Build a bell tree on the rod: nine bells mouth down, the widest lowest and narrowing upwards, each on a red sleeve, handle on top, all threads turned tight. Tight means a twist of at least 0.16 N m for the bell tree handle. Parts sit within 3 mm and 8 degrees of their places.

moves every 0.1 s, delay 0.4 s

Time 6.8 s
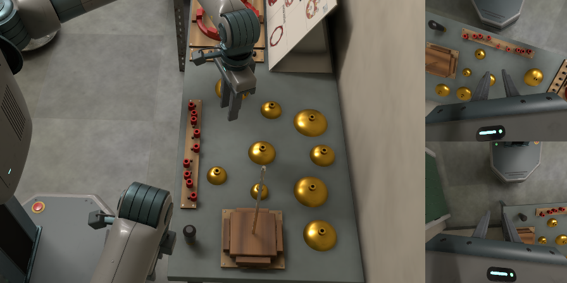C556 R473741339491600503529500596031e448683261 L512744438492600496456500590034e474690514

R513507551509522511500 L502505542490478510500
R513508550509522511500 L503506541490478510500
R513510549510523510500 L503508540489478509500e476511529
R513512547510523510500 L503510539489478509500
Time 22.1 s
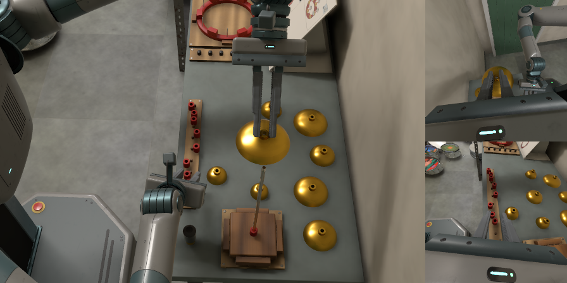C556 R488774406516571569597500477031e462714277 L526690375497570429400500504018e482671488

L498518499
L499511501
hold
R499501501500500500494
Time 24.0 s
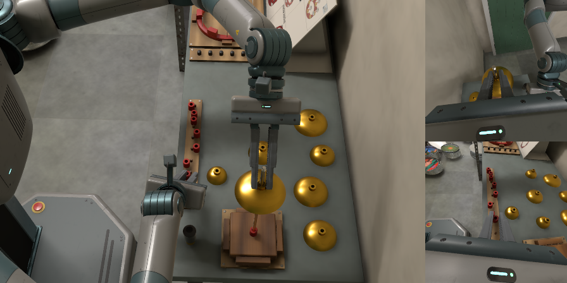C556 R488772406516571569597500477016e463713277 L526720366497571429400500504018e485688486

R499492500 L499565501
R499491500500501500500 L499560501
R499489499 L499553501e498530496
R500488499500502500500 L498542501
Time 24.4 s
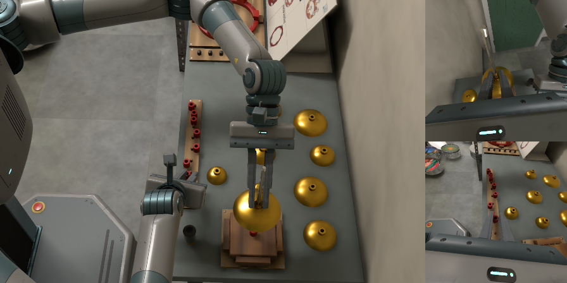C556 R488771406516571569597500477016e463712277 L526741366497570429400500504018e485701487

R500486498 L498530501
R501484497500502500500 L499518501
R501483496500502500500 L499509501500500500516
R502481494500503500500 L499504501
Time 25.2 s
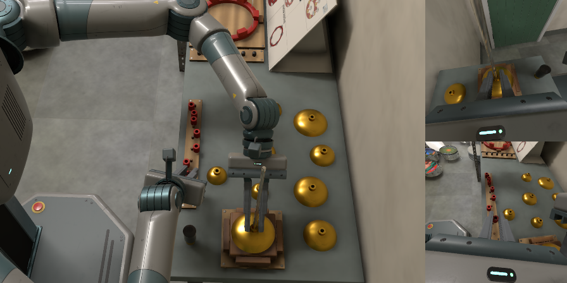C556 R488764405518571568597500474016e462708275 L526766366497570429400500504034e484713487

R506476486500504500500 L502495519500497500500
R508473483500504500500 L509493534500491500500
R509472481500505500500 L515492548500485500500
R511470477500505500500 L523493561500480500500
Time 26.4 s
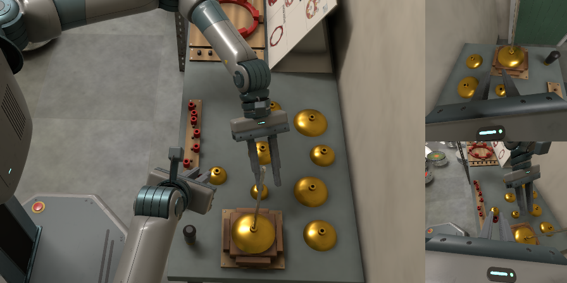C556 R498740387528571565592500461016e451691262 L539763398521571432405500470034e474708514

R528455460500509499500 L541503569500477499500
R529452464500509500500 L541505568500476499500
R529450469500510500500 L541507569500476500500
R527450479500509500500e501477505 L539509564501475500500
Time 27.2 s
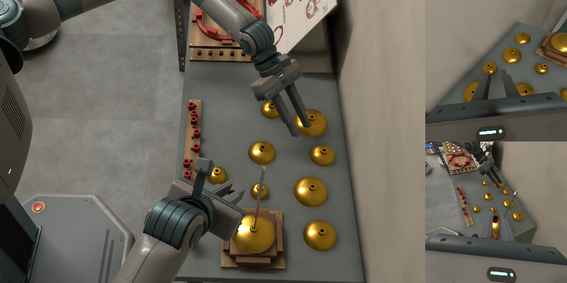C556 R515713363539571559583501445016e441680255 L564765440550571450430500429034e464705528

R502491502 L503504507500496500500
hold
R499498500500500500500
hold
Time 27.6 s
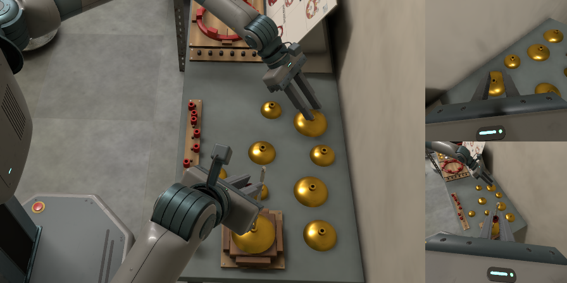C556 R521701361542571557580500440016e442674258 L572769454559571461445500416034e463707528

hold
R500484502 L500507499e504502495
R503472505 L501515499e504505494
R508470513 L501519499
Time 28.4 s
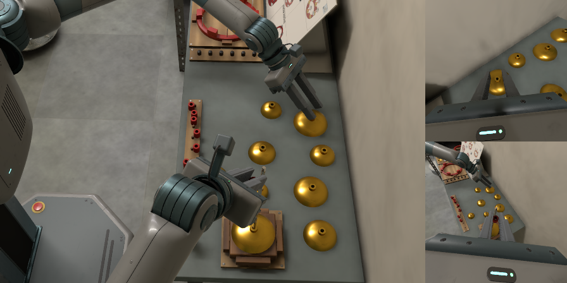C556 R522695362543570557580500440016e444671260 L573773455560571463447500415034e464708528

R503509504
R500507501
L499499500
L499499500500500499492
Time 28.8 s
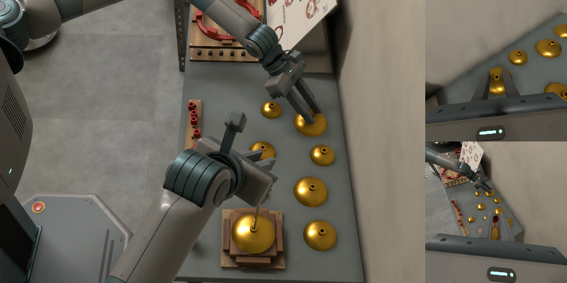C556 R526692369542571556580500440016e449669265 L573777455560571463447500415018e464709527

hold
hold
hold
hold
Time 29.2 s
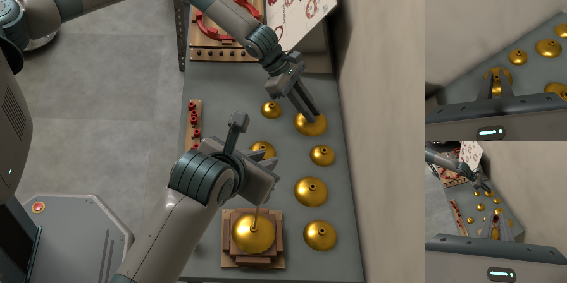C556 R527695369543570557580500440016e450671265 L573777455560571463447500415019e464709527

hold
R498510500 L499493499
R498522500 L498485498500501500500
R499539500e501518495 L496471495500505500500
R499551500e501523494 L492458490500509500500
R498558499e501526494 L488450485500513500500
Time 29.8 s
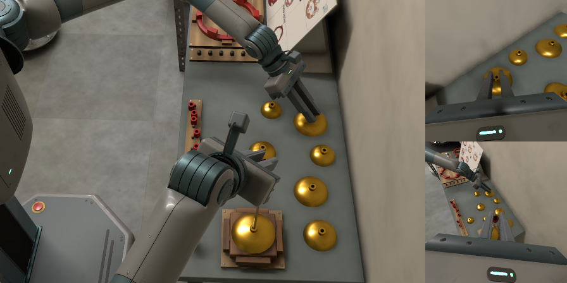C556 R527695369543571557580500440016e450671265 L573777455560571463447500415019e464709527

R498563500e501529494 L484448480500514500500
R498564500 L482450477500515500500
R498564500 L480453475500514500500
R498563500 L480457474500513500500
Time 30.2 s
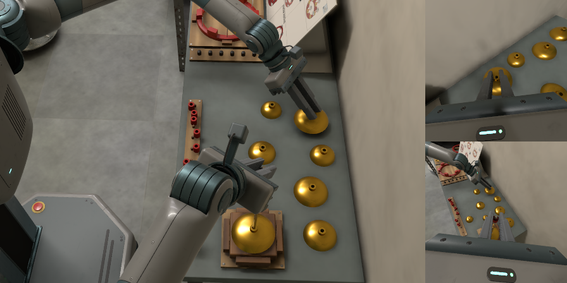C556 R527706369543571557580500440016e449677263 L572769453558571460443500418019e464704528

R498563499 L480461474500512500500
R498563499 L480464475500512500500
R499563500e503530501 L480468475499511500500
R498559500 L481469476499510500500
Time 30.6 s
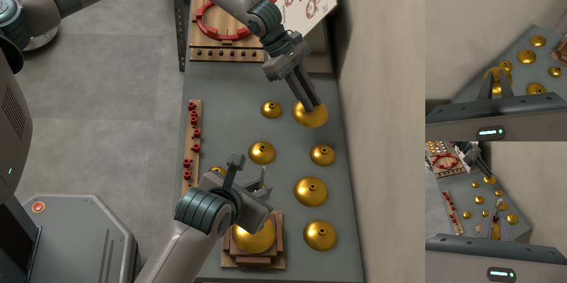C556 R527726369543571557580500440016e449686261 L567754446551571452431500428019e464699529

R498553500 L481472476499510500500
R498541500 L482474476500509500500
R498530500 L482474476500509500500
R499518500 L483475477500509500500
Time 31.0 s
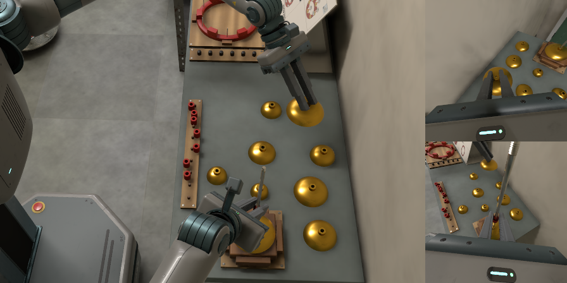C556 R527746369543571557580500440016e450696261 L561743438545571446423500437019e464695528

R499510500500500500514 L483476478500509500500
L483477478500509500500
L483477478500508500500
R498498499 L482477477500508499500
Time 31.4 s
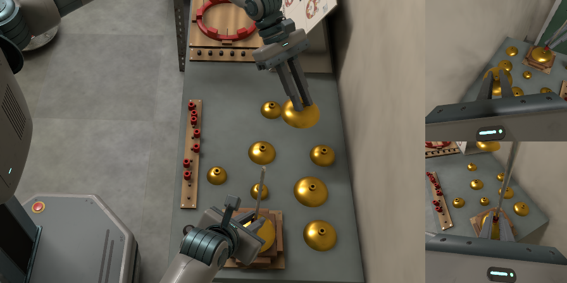C556 R527759369543570557580500440016e450702261 L556736431539571441417500444019e466692526

R497497497 L482477477499508500500
R492495494500499500500 L482477477499509500500e506490490
R486494492500498500500 L482477477499509500500e508489487
R477494495500496500500 L482477475500509500500e509489485
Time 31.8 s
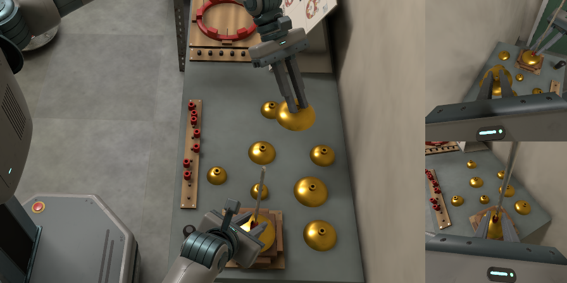C556 R527761369543571557580500440030e450703262 L551729424534571438412500452019e467690524

R467494502500493500500 L481476474500509500500
R459496516500491500500e496497497 L481475473500509500500
R453498531500489500500e503498502 L480474473500510500500
R452501543499488500500 L479474471500511499500
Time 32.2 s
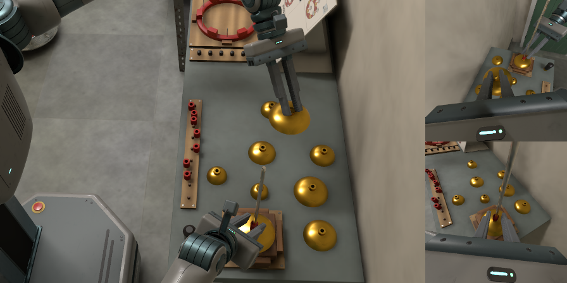C556 R525760367542571557580500440030e447702259 L546722417528571435408500461019e469686521

R454504550500487500500 L478472470500511500500
R457506554500487500500 L477470467499512500500
R459508556500488500500 L477468465499513500500
R461509558500488500500e532511533 L476466461499514500500
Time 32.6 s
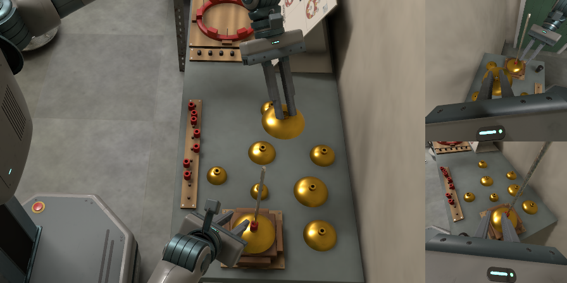C556 R513759372537570561585500448030e447701258 L541715408521571433405500470019e472683516

R462511560500488500500e534513538 L476463460500515499500
R464515559500487500500e534513542 L477461459500516500500
R467518556500487501500 L479460461500516500500
R475518544500489500500 L485466468500512500500
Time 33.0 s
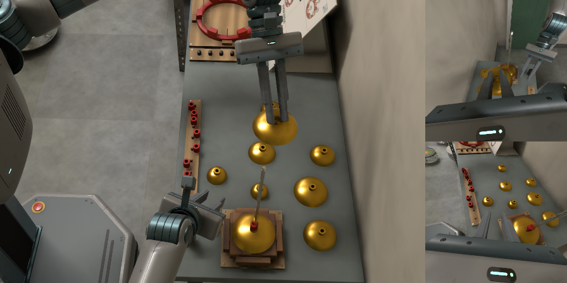C556 R500761388529571565592500460030e455705266 L534706398512571430402500483019e475679509

R483517530 L490474477
R490512516500496500500 L494483487
hold
R497502503
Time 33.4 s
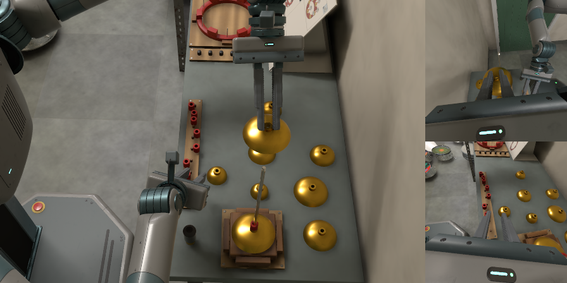C556 R489766406519571568596500472030e464709279 L528695386500571430400500499019e480674496

hold
hold
hold
R499507501 L498499483
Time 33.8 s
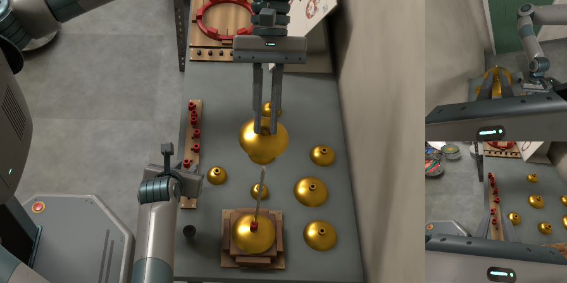C556 R486770412516571569597500477030e466712282 L526690381498571430400500503019e480671493

R499515501 L497499466
R499519501 L497500455
R499517499 L498502456
R499511499 L498510469
R499505500500500500482 L498517483
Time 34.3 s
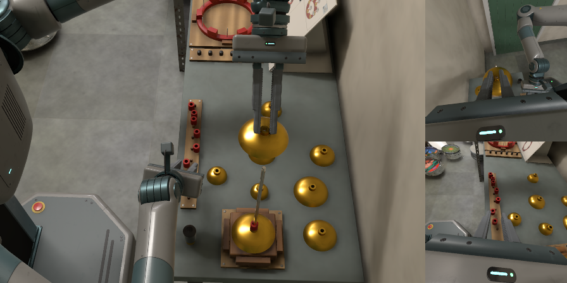C556 R486771412516571569597500477030e466713282 L526690379498571429400500503019e481671490

R499502501 L498520493
L498518499
hold
hold
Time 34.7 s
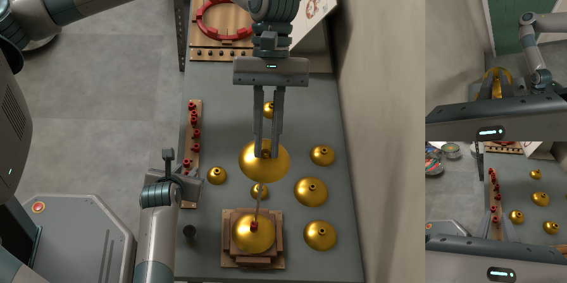C556 R486776412516571569597500477030e465717282 L526692366498571430400500503019e484671481

R499500501500500500494
L499500500
hold
hold
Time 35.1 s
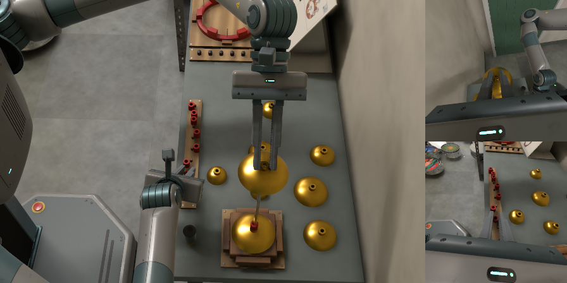C556 R486776412516571569597500477016e465717282 L526697365498571429400500503019e484674482

hold
hold
R499493501 L499510501e501505501
R499488501 L499523501e502513503
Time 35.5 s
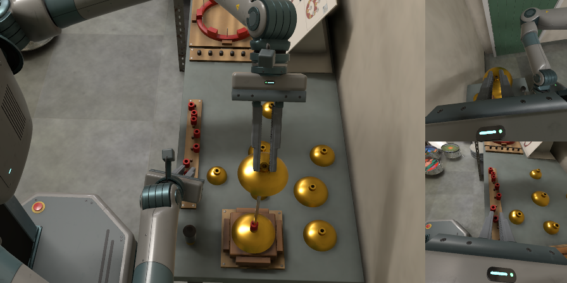C556 R486776412516571569597500477016e465717282 L526697365498571430400500503019e484674482

R499485501 L499542501e503523506
R499487500 L499556501
R499490500 L498564501
R499492500 L498568501
R499491500e501492499 L498570500
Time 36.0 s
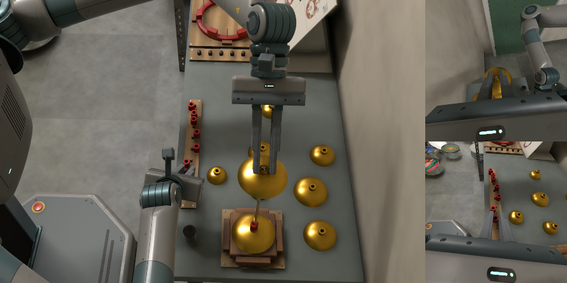C556 R486774412516571569597500477016e466715282 L526703365498571430400500503019e484677483

R499489499e501490499 L498570500
R499486498500501499500e500490497 L498570500
R500484496500502500500e500488498 L499569501
R500480495500502500500 L498563501
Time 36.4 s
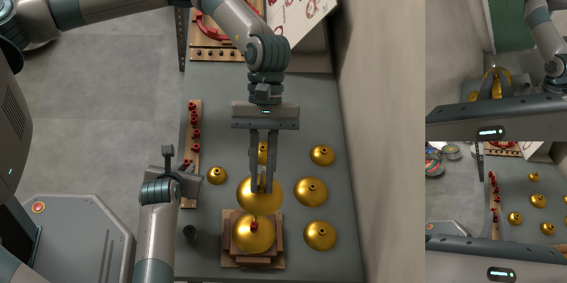C556 R486772412516571569597500477016e466713282 L526724365498571429400500503019e485688486

R501476492500503500500 L499555501
R502473489500503500500 L499542501
R503471486500504500500 L499530501
R504470482500504500500 L498518500
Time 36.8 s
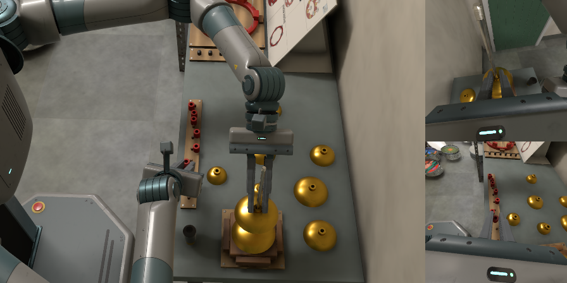C556 R486767411517571568597500476016e466710281 L526746365497571429400500503019e485701487

R506469479500505500500 L499509500500500500515
R507468475500505500500e485477479
R508467470500505500500e482474476
R510466466500506500500e477474473 L499499502
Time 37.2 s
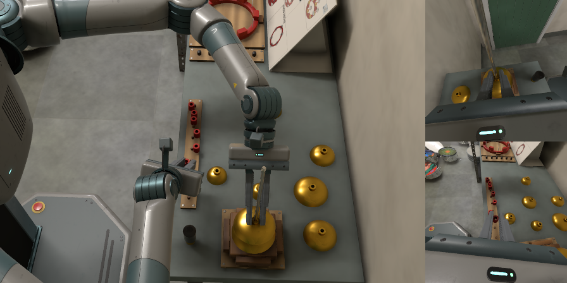C556 R487759407519571568596500472016e464704277 L526757365498571429400500503018e485708487

R512465462500506500500e474474472 L499498504
R514463458500507500500 L500496510
R516461454500507500500 L503495518500498500500
R518460451500508500500 L511495530500493500500e494493523
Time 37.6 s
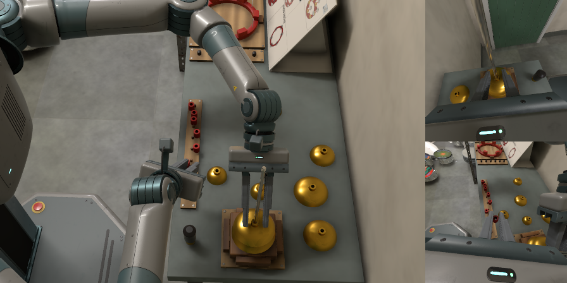C556 R490749398523571567594500467016e459697270 L526758365497571429400500503033e485709486

R520460449500508500500 L521495540500488500500
R523459449500508500500 L533498546500485500500
R525458449499508500500 L541501546500484499500
R528457452499508500500 L547505542500483500500
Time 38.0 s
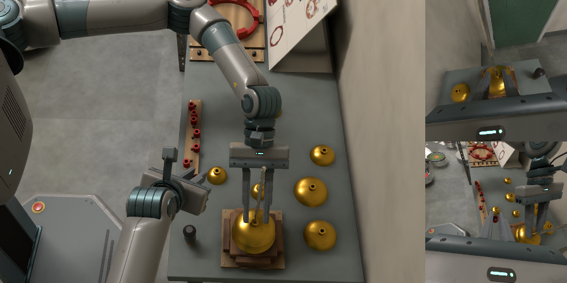C556 R495738384528571565592501460016e449690260 L527758370499571429400500502033e484708490

R531454455500509499500 L551509538500483500500
R533452463500509499500 L553512534500483500500
R535450473500509499500e500478504 L555516532500482499500
R535451488500509500500e511475512 L555521529500482499500
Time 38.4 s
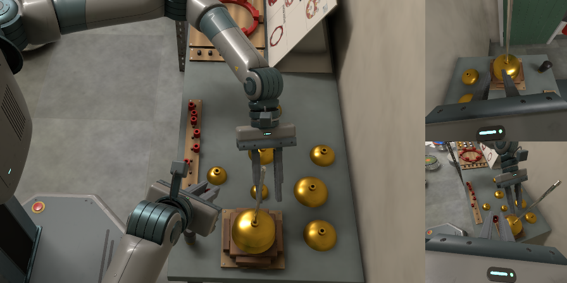C556 R503725368533571562588501452016e439685253 L538758383510571430401500485033e481706499

R533453501500508500500 L552525526500482499500
R526463510 L540525519500485500500
R519473512 L527522512500488500500
R510484509500502499500 L513514506
